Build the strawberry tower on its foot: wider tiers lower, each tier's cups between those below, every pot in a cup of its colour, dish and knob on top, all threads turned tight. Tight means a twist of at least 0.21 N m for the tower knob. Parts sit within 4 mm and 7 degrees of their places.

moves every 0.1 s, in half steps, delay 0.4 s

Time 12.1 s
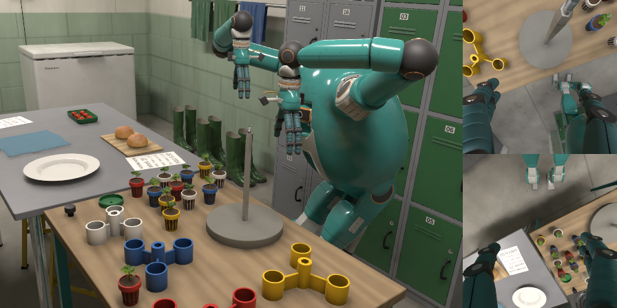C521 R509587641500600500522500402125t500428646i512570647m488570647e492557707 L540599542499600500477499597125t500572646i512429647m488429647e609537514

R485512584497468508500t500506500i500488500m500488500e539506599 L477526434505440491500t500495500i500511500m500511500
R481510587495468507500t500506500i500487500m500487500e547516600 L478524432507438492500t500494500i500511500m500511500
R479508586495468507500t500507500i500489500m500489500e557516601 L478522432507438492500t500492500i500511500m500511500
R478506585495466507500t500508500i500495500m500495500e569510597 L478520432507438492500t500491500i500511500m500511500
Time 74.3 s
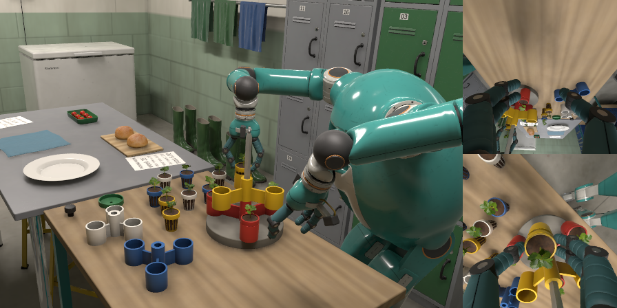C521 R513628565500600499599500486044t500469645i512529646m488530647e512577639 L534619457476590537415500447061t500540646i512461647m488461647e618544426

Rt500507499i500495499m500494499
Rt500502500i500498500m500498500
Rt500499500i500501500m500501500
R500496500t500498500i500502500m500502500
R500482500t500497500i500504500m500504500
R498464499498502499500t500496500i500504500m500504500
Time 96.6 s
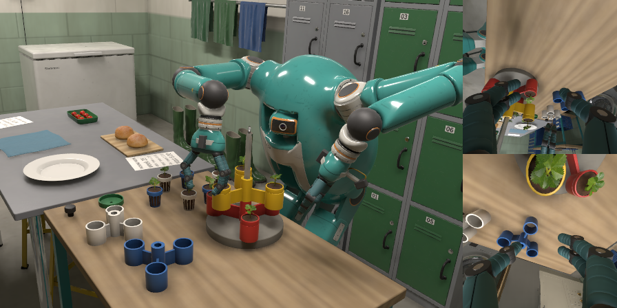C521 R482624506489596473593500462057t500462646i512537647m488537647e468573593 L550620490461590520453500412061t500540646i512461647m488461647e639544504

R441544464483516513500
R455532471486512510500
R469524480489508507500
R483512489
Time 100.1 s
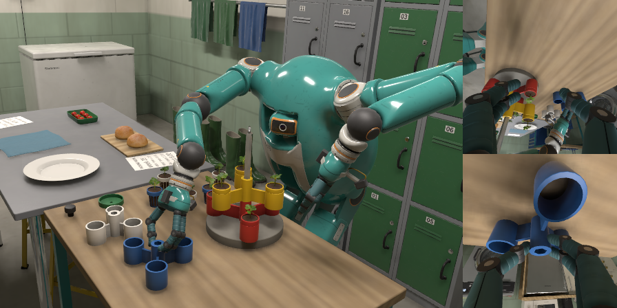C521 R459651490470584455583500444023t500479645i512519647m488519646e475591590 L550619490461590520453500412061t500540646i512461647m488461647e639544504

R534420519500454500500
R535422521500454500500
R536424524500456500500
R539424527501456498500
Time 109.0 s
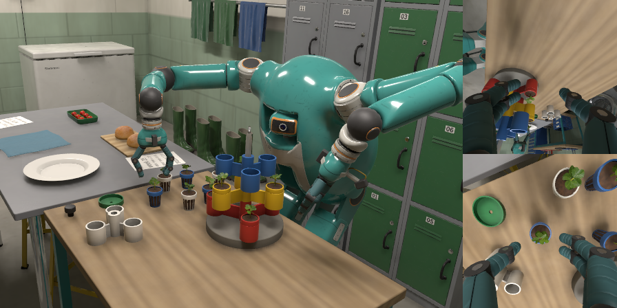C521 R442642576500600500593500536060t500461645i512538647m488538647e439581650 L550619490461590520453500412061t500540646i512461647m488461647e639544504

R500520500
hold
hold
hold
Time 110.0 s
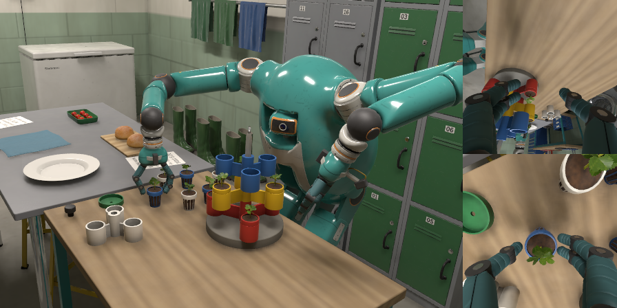C521 R443656576500600500593500536054t500464645i512535646m488535646e440588650 L550619490461590520453500412061t500540646i512461647m488461647e639544504

Rt500502500i500499500m500499500
Rt500507499i500497499m500496499
R500498500t500510498i500495499m500493498
R500484500
R500464500t500509498i500493499m500493499
R505442498
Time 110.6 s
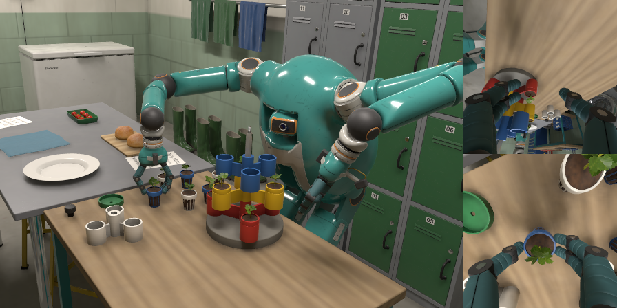C521 R443656576500600500593500536046t500467645i512530647m488530647e440588650 L550619490461590520453500412061t500540646i512461647m488461647e639544504

R513426494
R524414485
R535410481
R547412477
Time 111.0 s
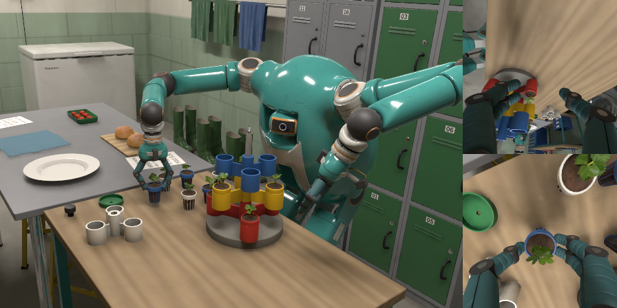C521 R443650576500600500593500536044t500469645i512530647m488530647e440586650 L550619490461590520453500412061t500540646i512461647m488461647e639544504

R554418473e504458461
R560424471e507458458
R563428467
R567430467
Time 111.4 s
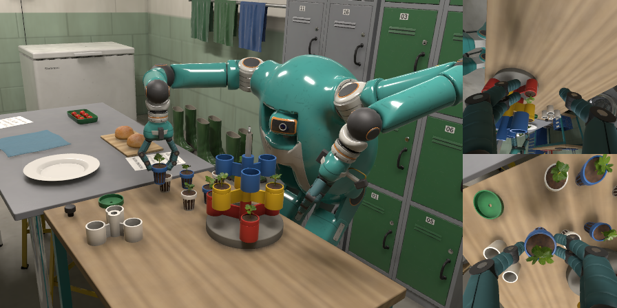C521 R449632573499600500593501536044t500469645i512530647m488530647e439579647 L550619490461590520453500412061t500540646i512461647m488461647e639544504

R570436466501498498500
R572436465e523440447
R576440466e528438446
R579446465e532456441
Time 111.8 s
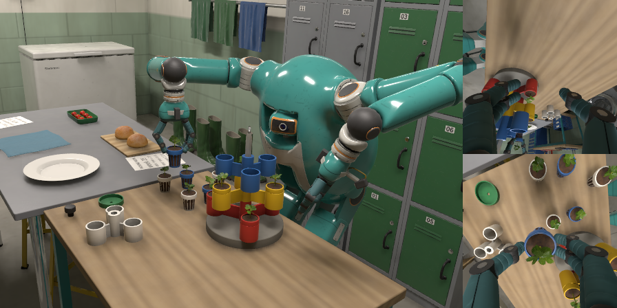C521 R462615566499600500593501536044t500469645i512530647m488530647e441570638 L550619490461590520453500412061t500540646i512461647m488461647e639544504

R581456463e535470438
R579470465e536476441
R573488469e534486448
R555504477e524498462
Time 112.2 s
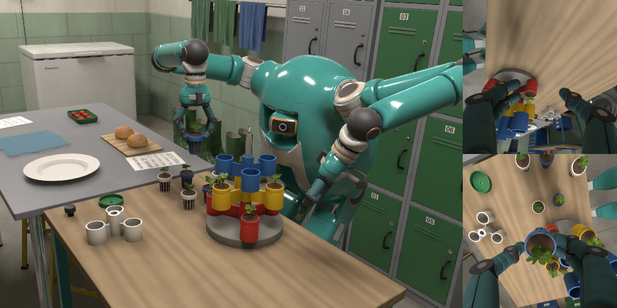C521 R478602559500600500593500537044t500469645i512530647m488530647e446559626 L550619490461590520453500412061t500540646i512461647m488461647e639544504

R536512483e515504476
R518512492e507506488
Re501504496
R502500501
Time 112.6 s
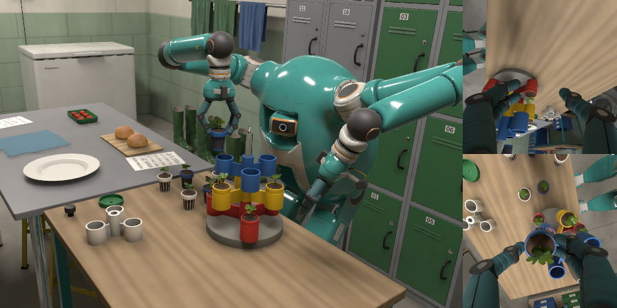C521 R495597551500600500593500537044t500469645i512530647m488530647e454554613 L550619490461590520453500412061t500540646i512461647m488461647e639544504

hold
hold
hold
R497520501502500501500
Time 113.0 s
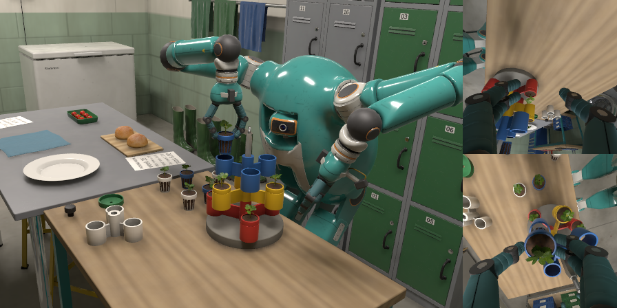C521 R498598550500600500593500537044t500469645i512530647m488530647e456555609 L550619490461590520453500412061t500540646i512461647m488461647e639544504

R497538501
R498550499
R498552499
R500546500e496520501
R500534500
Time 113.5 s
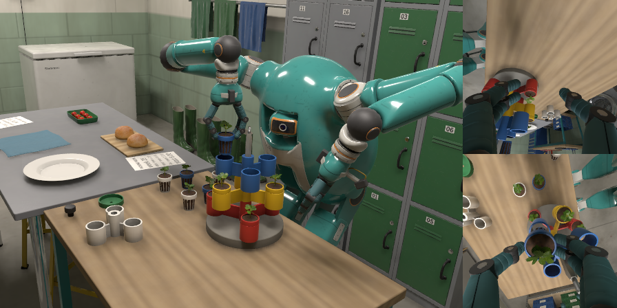C521 R498600550500600500593500537044t500469645i512530647m488530647e456556609 L550619490461590520453500412061t500540646i512461647m488461647e639544504

R500518500
hold
hold
Rt500507499i500494499m500495499
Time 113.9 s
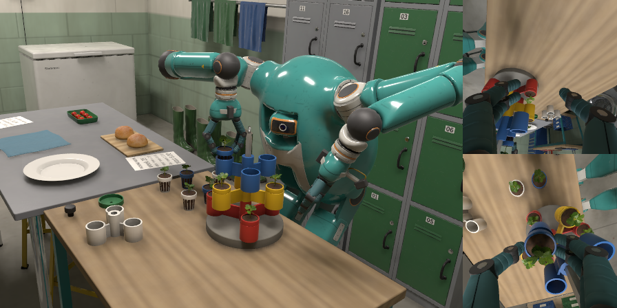C521 R498611550500600501593500537044t500469645i512530647m488530647e454561609 L550619490461590520453500412061t500540646i512461647m488461647e639544504

Rt500502500i500498500m500498500
Rt500499500i500501500m500501500
R500496500t500498500i500502500m500502500
R500480500t500497500i500504500m500504500
R497464508500502500500t500496500i500504500m500504500
R492456533500506500500t500494500i500507500m500507500
R486460563500510500500t500495500
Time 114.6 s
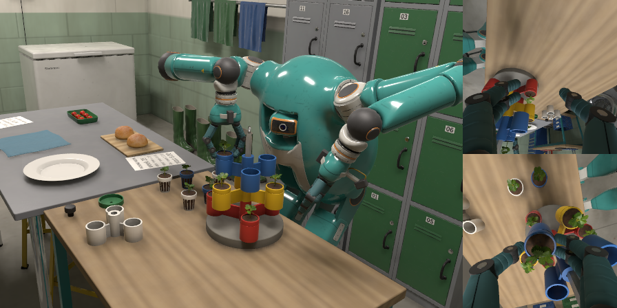C521 R498613550500600501593500537046t500467646i512531647m488531647e454562609 L550619490461590520453500412061t500540646i512461647m488461647e639544504

R476482583500512500500
R466508594500512500500e458500587
R460532592500512500500t500499500e460512592
R458548587502512501500e464524593
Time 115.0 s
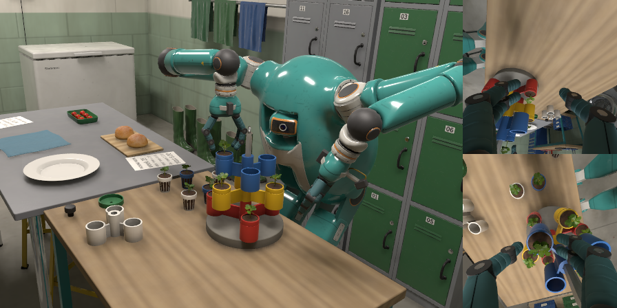C521 R497606553500600501594500535054t500463646i512535647m488535647e453559611 L550619490461590521453500412061t500540646i512461647m488461647e639544504

R458560581503514499500e471532592
R456564574500514500500e479530592
R455566571500512500500
R453568570500512500500
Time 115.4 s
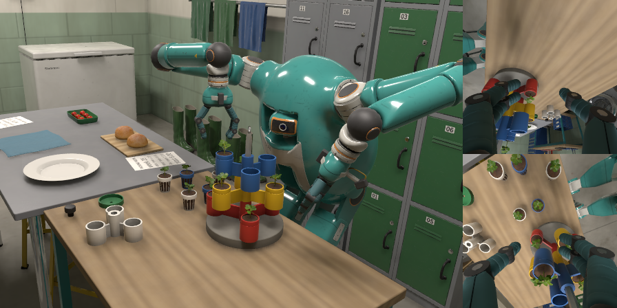C521 R491607572500600500597501526061t500460645i512539647m488538647e444559629 L550619490461590520453500412061t500540646i512461647m488461647e639544504

R451568570500512500500
R451564570500512500500
R452554568500512500500
R453544564502512501500
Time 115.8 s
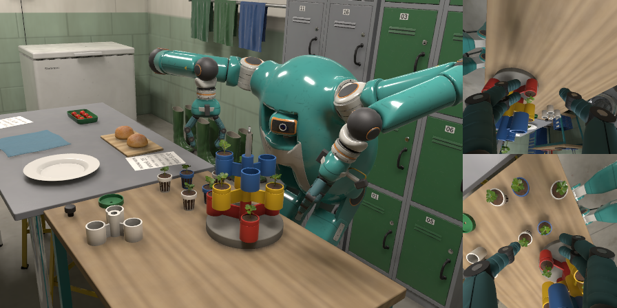C521 R481621589500600500599500516061t500460645i512539647m488538647e439566650 L550619490461590520453500412061t500540646i512461647m488461647e639544504

R464530553502508501500
R474516537500506500500
R486506521
hold
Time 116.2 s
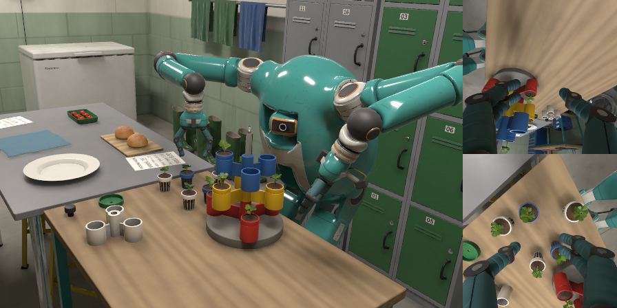C521 R471634605501600500600500507061t500460645i512539647m488538647e441571672 L550619490461590521453500412061t500540646i512461647m488461647e639544504

hold
R499500497
hold
R500500500
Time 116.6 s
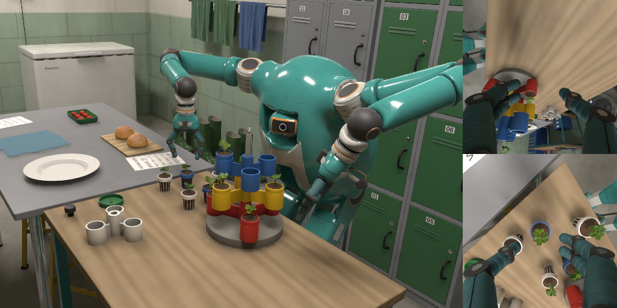C521 R465639613501600500600499502061t500460645i512539647m488538647e444569684 L550619490461590520453500412061t500540646i512461647m488461647e639544504

hold
hold
R502520501t500503500i500497500m500498500
R501544503499500502500t500504500m500497500
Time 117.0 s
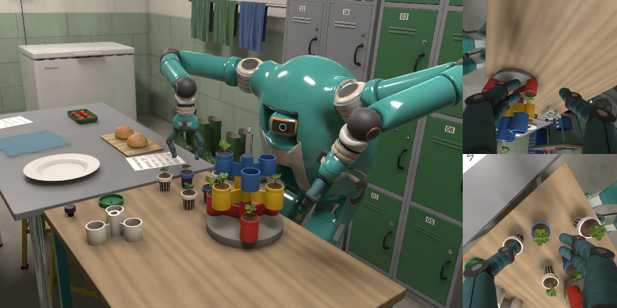C521 R465639613500600500600500502061t500460645i512539647m488538647e444569684 L550619490461590520453500412061t500540646i512461647m488461647e639544504

R501560503t500502500m500498500e497524490
R500562500t500503499i500497499m500497499
R500552500t500500499i500499500m500499500
R500540500t500499500
R500522500t500499501i500501500m500501500
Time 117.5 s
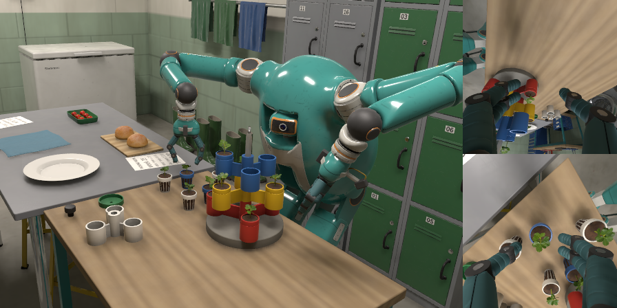C521 R465645613500600500600500502057t500463646i512537647m488537647e444572683 L550619490461590520453500412061t500540646i512461647m488461647e639544504

hold
hold
hold
Rt500505500i500495500m500495500
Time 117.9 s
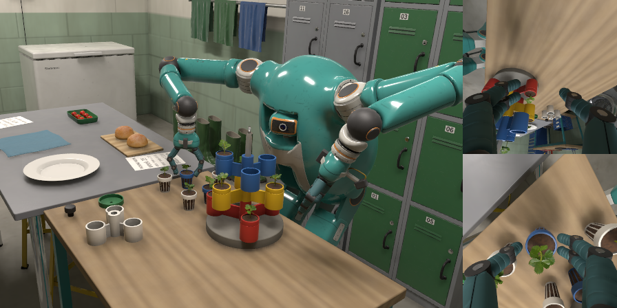C521 R465656613500600500600500502055t500463645i512535647m488536647e443577682 L550619490461590520453500412061t500540646i512461647m488461647e639544504

hold
Rt500505500i500495500m500495500
Rt500505500i500495500m500495500
Rt500506500i500495500m500495500
Rt500502500i500499500m500499500
Rt500505498i500497499m500497499
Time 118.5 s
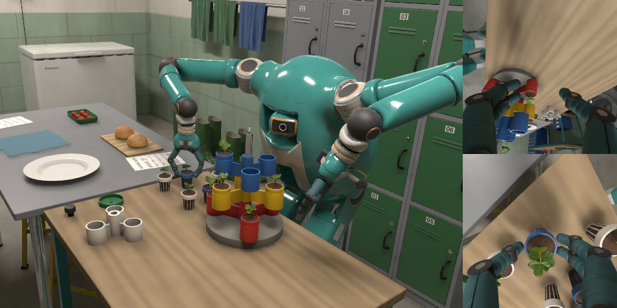C521 R465656614500600500600500502048t500467646i512532647m488532647e443578682 L550619490461590520453500412061t500540646i512461647m488461647e639544504

Rt500508498i500495499m500494499
Rt500510497i500493498m500493498
Rt500509498
R500490500t500509498i500492499m500492499
R501470498m500492499
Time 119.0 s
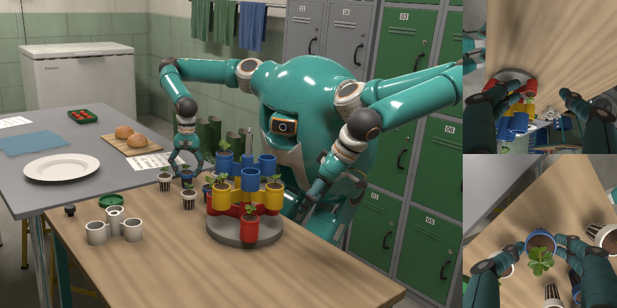C521 R465656614500600500600500502045t500469646i512530647m488531647e443578682 L550619490461590520453500412061t500540646i512461647m488461647e639544504

R505450485i500493499
R514434467500498500500
R523424449500494500500
R531420439501494498500
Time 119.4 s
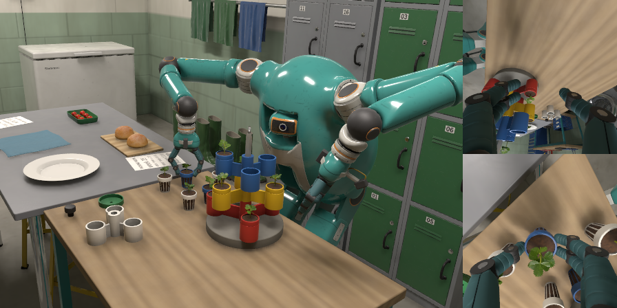C521 R465654613500600500600500502044t500470645i512530647m488531647e443577682 L550619490461590520453500412061t500540646i512461647m488461647e639544504

R536420434501496498500
R541420434500496500500
R545422433500494500500e496466405
R550426433500494500500
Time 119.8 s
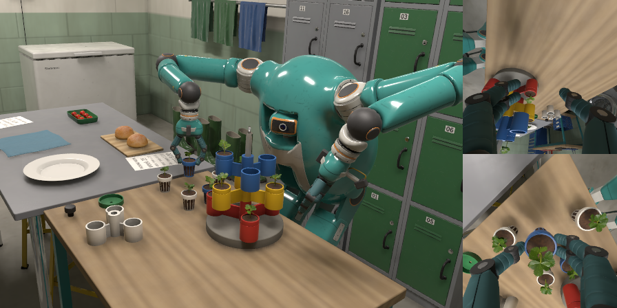C521 R470637603500600500600500505044t500470645i512530647m488531647e440572671 L550619490461590520453500412061t500540646i512461647m488461647e639544504

R554430434500496500500
R558432434501496498500
R564436436501494498500
R567440437500494500500
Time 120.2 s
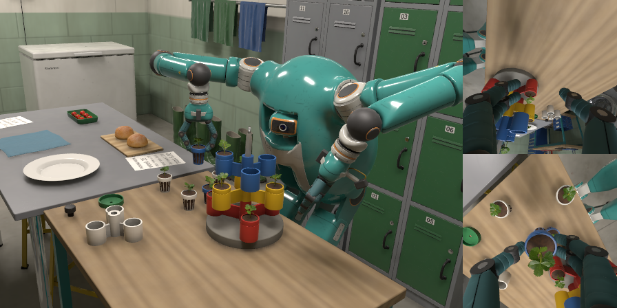C521 R478622591500600500600500509044t500470645i512530647m488531647e439568656 L550619490461590520453500412061t500540646i512461647m488461647e639544504

R574446437500496500500
R579452439500496500500e547462411
R585460441498494499500e554464415
R590470445498494499500e562468416
